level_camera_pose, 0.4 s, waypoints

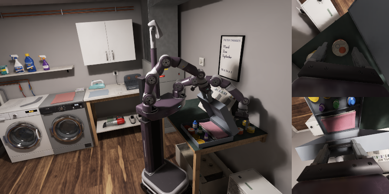R 448 539 1237, 32 94 8, -24 0 97, 70. L 723 807 1212, -14 97 -22, -85 0 52, 78. Base. Camera 1724, -3 37 93, 100 8 0
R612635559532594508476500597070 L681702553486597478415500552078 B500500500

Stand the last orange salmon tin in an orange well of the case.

R613635559532594508476500597059 L681707553486597478415500552078 B500500499
